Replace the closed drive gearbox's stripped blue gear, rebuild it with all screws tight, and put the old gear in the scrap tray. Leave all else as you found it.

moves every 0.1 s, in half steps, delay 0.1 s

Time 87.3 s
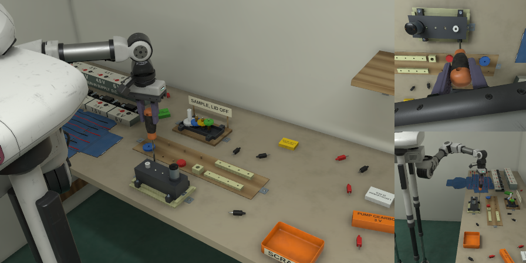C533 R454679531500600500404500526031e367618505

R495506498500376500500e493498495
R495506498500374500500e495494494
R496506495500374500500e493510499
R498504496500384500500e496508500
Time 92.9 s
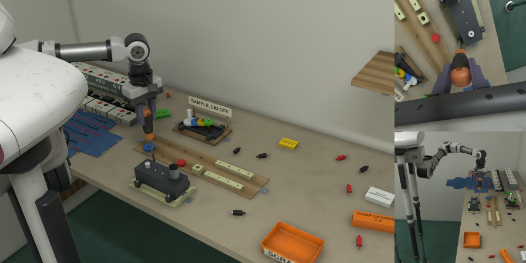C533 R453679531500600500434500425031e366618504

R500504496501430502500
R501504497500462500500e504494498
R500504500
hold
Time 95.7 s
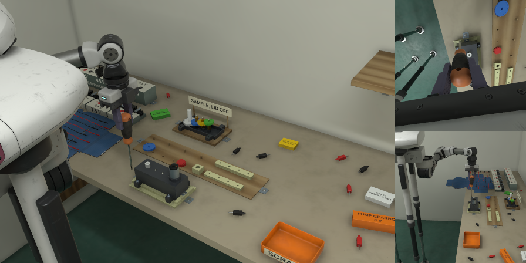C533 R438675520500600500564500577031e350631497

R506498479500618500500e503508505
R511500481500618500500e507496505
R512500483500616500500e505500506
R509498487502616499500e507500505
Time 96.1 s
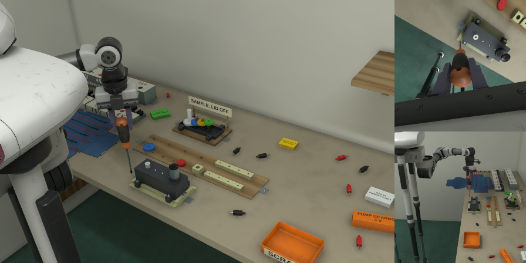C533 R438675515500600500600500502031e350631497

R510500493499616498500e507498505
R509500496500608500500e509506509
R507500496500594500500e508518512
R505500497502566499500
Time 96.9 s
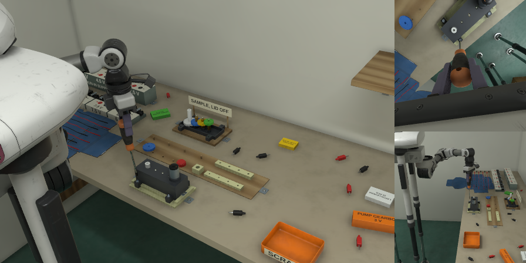C533 R441675512500600500541500409031e352635500

R498508501500494500500
R497518499500488500500
R499520498500488500500
R500516500
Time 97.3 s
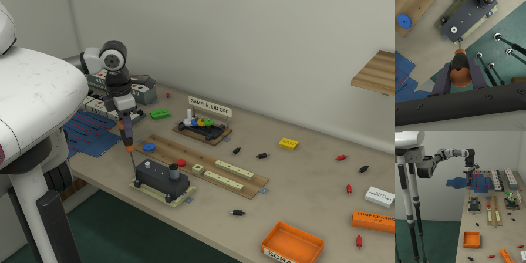C533 R440678512500600500546500411031e352636500

R500512500500496500500
R500508500500488500500
R502504499500456500500
R504502498500420500500
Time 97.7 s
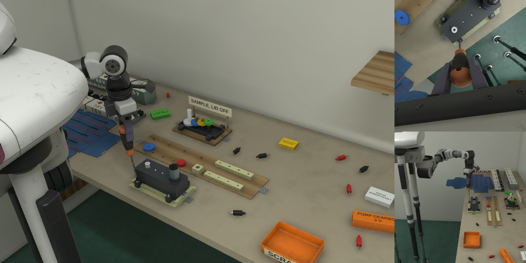C533 R440680512500600500553500415031e351635499

R505502497500396500500
R505502497500384500500
R506500499500378500500
R508500498500376500500
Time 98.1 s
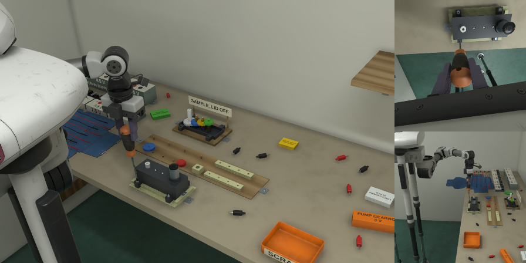C533 R441680512500600500594500465031e352630498

R507500501500376500500
R508502503500376500500
R506502504500378500500e507466492
R504502505500378500500e505486497
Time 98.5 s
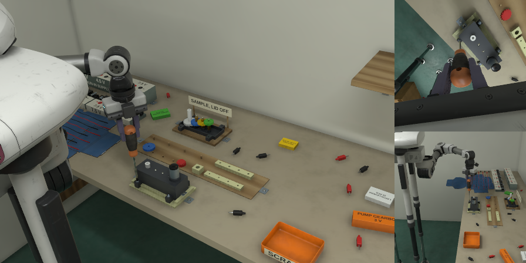C533 R443680512500600500579500561031e353618496

R504502507500376500500e503488496
R504502507499376498500e503502501
R501504506500376500500e500498500
R501504506500378500500e496508502
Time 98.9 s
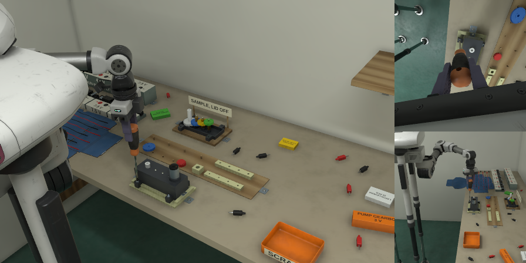C533 R443680513500600500513500599031e354617496

R498504505500378500500e495504498
R496504506500376500500e494514501
R495504504499376498500
R495504504500376500500e494504496
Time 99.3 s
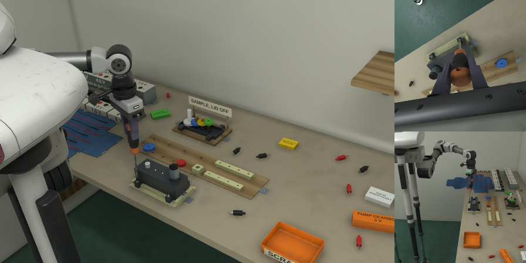C533 R443680514500600500423500564031e354617495

R496506502500376500500e496500495
R496506500500376500500e493512499
R495506498500378500500e490502494
R495506498500378500500e490512498
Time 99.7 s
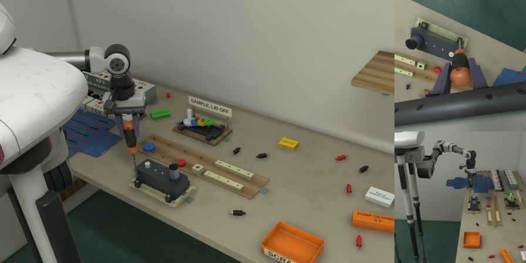C533 R441680515499600500400499490031e353617495

R496506497500376500500e493502495
R496508497500384500500
R498508496499426498500
R499508498502472499500
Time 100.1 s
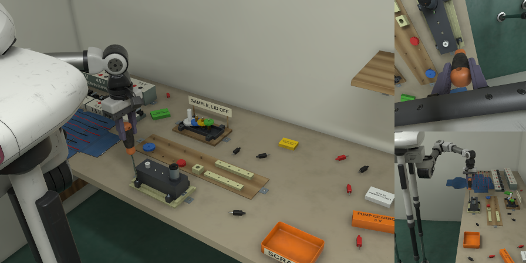C533 R440680514500600500450500413031e352614493

hold
hold
R502494504501550497500
R504482505501600497500
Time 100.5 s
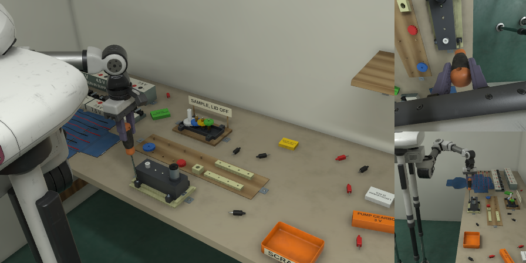C533 R440680514500600500455500411031e352614492

R506484504502624499500e500548522
R505496502502624499500e503554525
R505502502500624500500
R505500502500622500500
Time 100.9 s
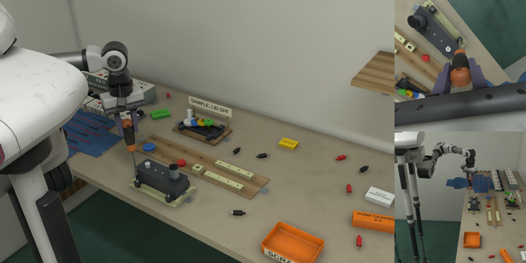C533 R441678514500600500405500470031e352623496

R506500499502622499500
R505500497502622499500
R505500497500624500500
R505500496500624500500e505508506
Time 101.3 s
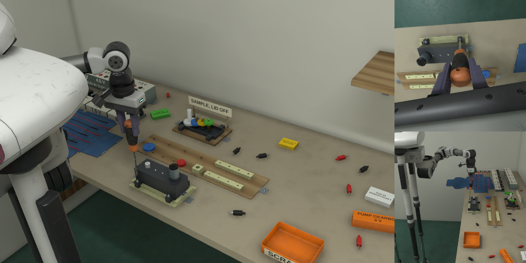C533 R442678514500600500417500556031e353632500

R502500495500622500500
R501498493502622499500e500500500
R501500493499624498500e499498498
R499500494499624498500e498494496
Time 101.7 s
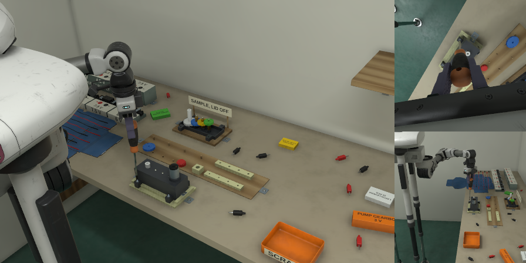C533 R443678513500600500491500600031e354634501

R497500495500624500500e496496497
R496500495502624499500
R496500495500622500500e496498497
R494500496500622500500e496496495
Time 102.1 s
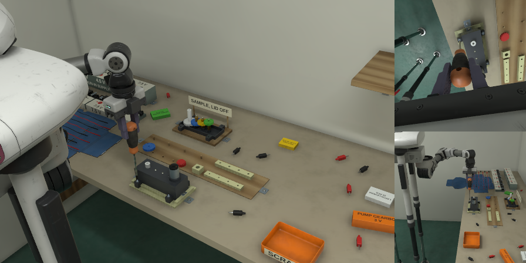C533 R443678512500600500573500569031e353634501

R493500499502624499500e492494493
R493502499499624498500e493502495
R494504501500624500500e495508498
R495506503500614500500e496496495
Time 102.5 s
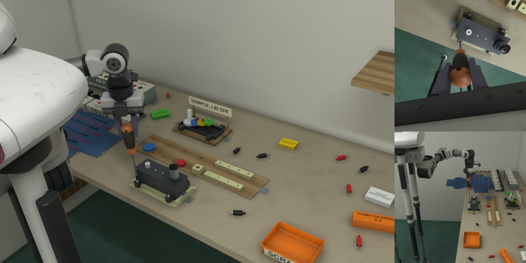C533 R441678512500600500599500486031e352634500

R498508501e495486494
R500508500500504500500e497484495
R504508498500452500500
R504506498500418500500
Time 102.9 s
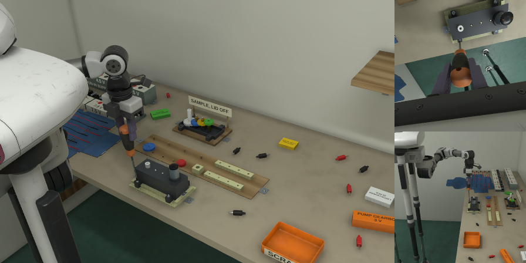C533 R441680512500600500582500443031e351632499

R505506497500394500500
R506506499500382500500
R507506501498376501500e505476497
R506506504498376501500
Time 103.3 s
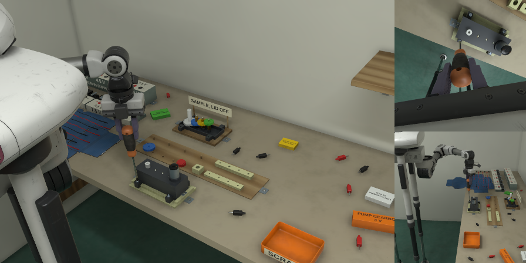C533 R442680511500600500600500509031e352625497

R506506504498376501500
R504506505500374500500
R504506505500374500500e505488497
R503506505498376501500e503498501
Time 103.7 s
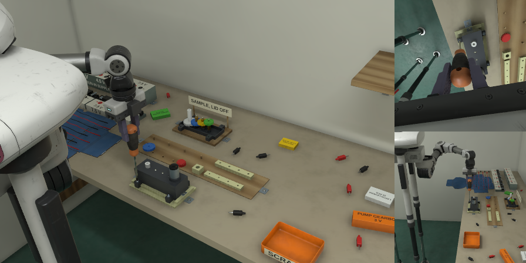C533 R443680512500600500555500584031e354618496

R501506506498376501500e500512504
R499506507500376500500
R498506505500376500500e496506500
R496506506500376500500e495504498
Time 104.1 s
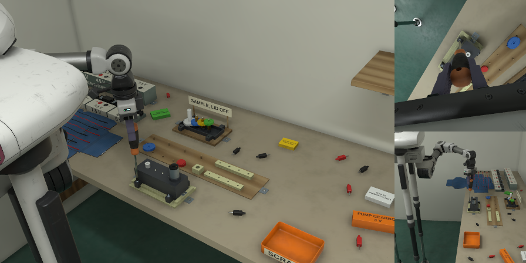C533 R443680514500600500469500595031e354617496

R495506504500376500500e494512501
R495506503500374500500e494502496
R494506501500374500500e492508497
R494506501500376500500e493502495
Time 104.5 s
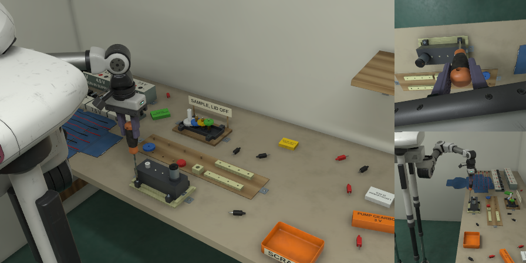C533 R442680514500600500406500535031e353618495

R496506500498376501500e496494493
R495506498498376501500e494504496
R496504495500374500500e494506496
R496504495500384500500
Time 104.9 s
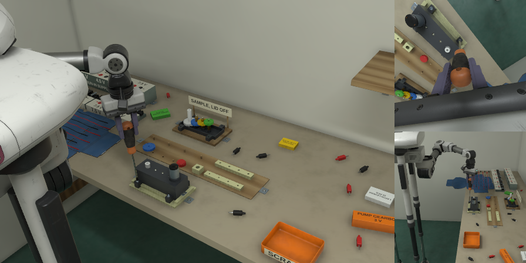C533 R441680514500600500414500449031e352617494

R498504496500426500500
R501504497500470500500
hold
hold
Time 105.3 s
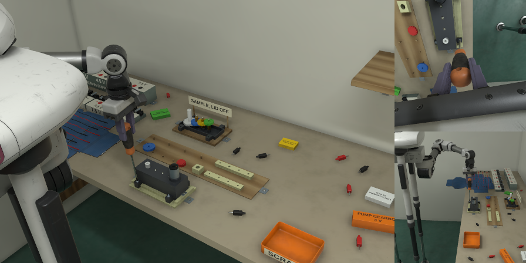C533 R440680514500600500454500411031e352614492

R502492504500550500500
R504482505499600498500e497540517
R504486505499622498500e498554523
R504496505502622499500
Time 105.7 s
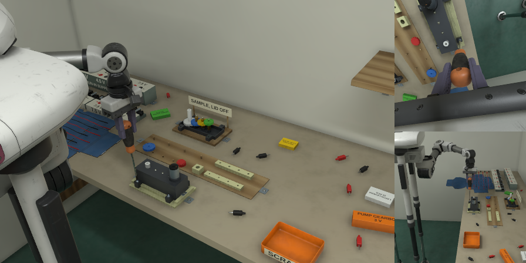C533 R441678514500600500427500432031e352618494

R505502502502622499500
R507502501502624499500
R506500499499624498500
R505500497500624500500
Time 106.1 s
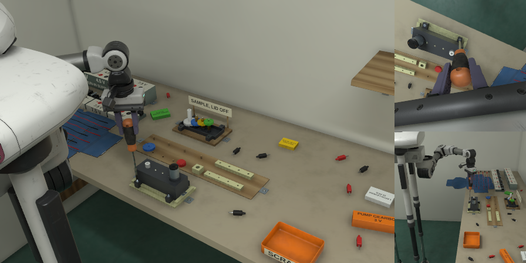C533 R442678515500600500401500514031e352628498

R506500495502622499500e508528512
R506500495502622499500e504506505
R502500495499624498500e502512504
R501500493499624498500e502496499
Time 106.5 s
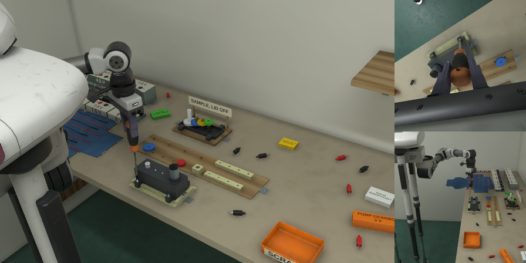C533 R443678514500600500449500586031e354633501

R501500493500624500500e500496500
R499498494502622499500e498490496
R497500495500622500500e496496497
R496500495500624500500e497504499
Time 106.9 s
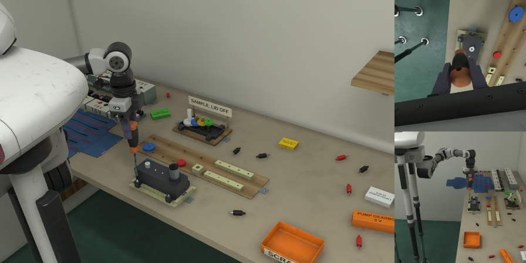C533 R443678512500600500535500593031e354633501

R496500495500624500500e494498496
R494500496499624498500
R492500497499624498500e493502495
R494502501502624499500e493500495
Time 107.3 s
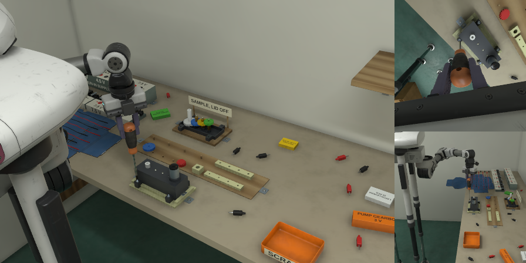C533 R442678512500600500595500530031e353634500

R494504501502622499500e493498495
R496506500500612500500e493494495
R496508502500564500500
R500508500500506500500
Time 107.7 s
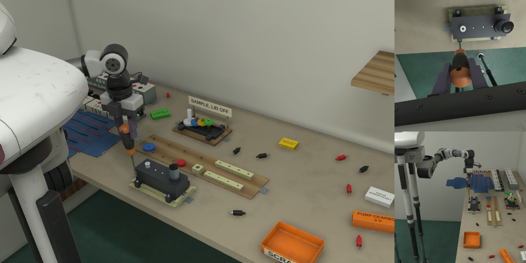C533 R441679512500600500585500447031e352634499

R504508498500452500500
R504508498500416500500
R506506499500394500500
R507506501498382501500
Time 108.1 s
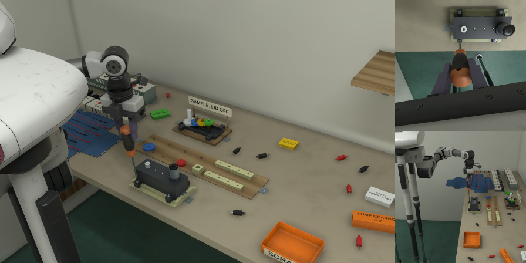C533 R441680511500600500595500468031e351631498

R508506503498378501500e505470496
R505506502498376501500
R506506504500374500500
R504506505500374500500
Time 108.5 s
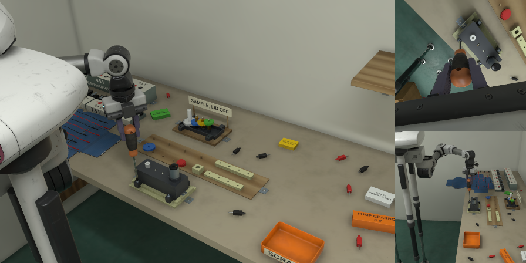C533 R442680512500600500586500551031e353623497

R504506505498376501500e504488498
R504506507498376501500e501500502
R501506506498376501500e501502502
R498506505500376500500e499500498
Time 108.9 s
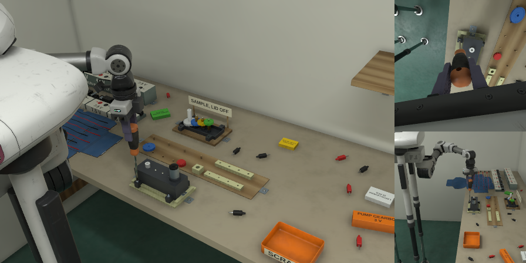C533 R443680513500600500502500600031e354618496

R498506505500376500500e495504498
R496506506500374500500e497506499
R495506504498374501500e495506498
R495506503500376500500e494504496
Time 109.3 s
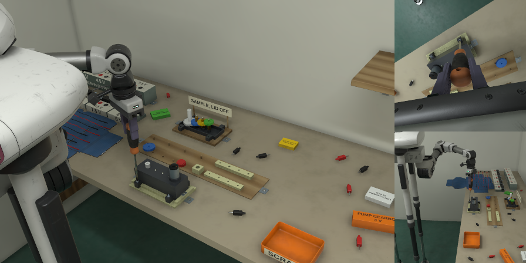C533 R443680514500600500431500572031e354618496

R494506501500376500500e494494492
R494506501500376500500e494504496
R495506498498376501500e494502496
R495506498498376501500e494502496
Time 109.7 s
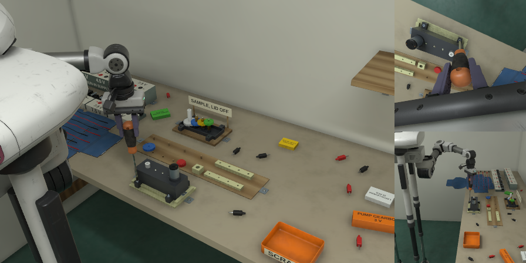C533 R441680514500600500400500491031e353617495

R496506495500374500500e492508497
R496504495500382500500
R499504498500426500500e499490494
R500504500500470500500
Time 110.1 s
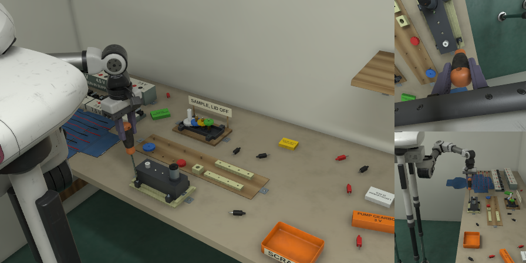C533 R440680514500600500444500417031e352617493

R500504500500494500500
R500504500
R500502500500508500500
R504492503500550500500
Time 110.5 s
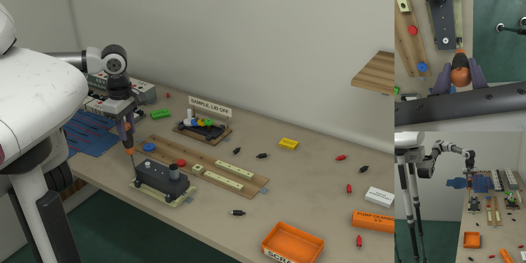C533 R440680514500600500455500411031e352616493

R504482505500596500500
R504484505501618497500
R504496503501622497500
R505502502500624500500
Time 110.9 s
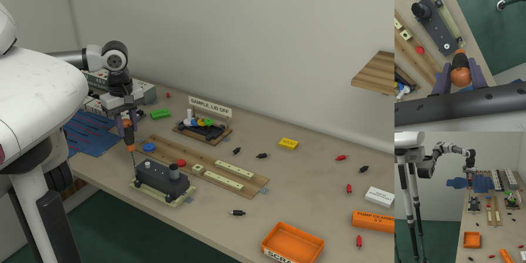C533 R441677514500600500414500449031e352621495

R507502501502624499500e509550522
R508500498502624499500
R505500497502622499500
R505500496500622500500e505510506
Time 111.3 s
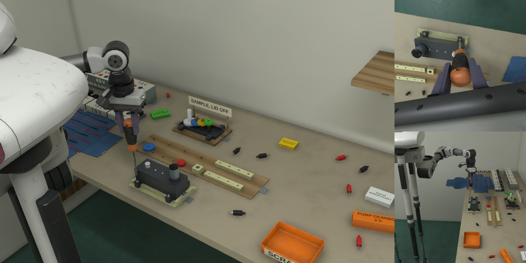C533 R442678514500600501411500546031e353633500

R505500496500624500500e504500503
R504500494499624498500e503498501
R502500495499624498500e500500500
R499500494500622500500
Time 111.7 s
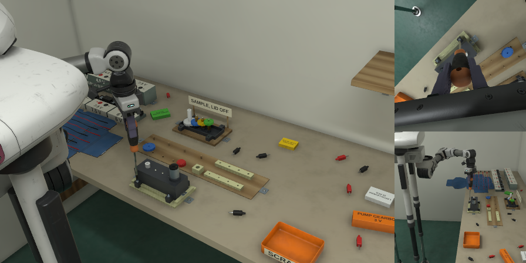C533 R443678513500600500470500595031e354633501

R499500494502622499500e499498498
R499500494501624497500e496496495
R495498494500624500500e496494495
R493498495500624500500e496502497
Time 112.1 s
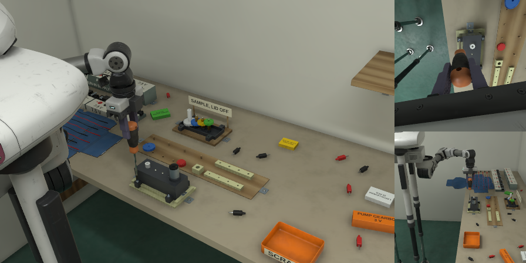C533 R443678512500600500555500583031e353633501

R495500498500624500500e495504498
R495502498500622500500e493494495
R493504499500622500500e494504496
R494504501501624497500e492500493
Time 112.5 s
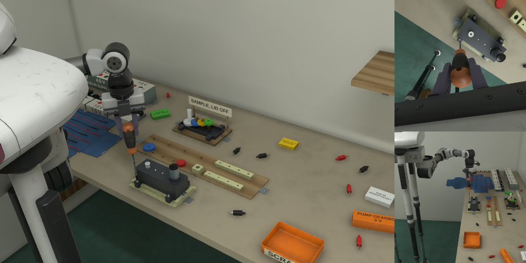C533 R442678511500600500600500509031e353633500

R495504503501614497500e493504495
R496506502500564500500
R500510500501506502500
R504510500501452502500
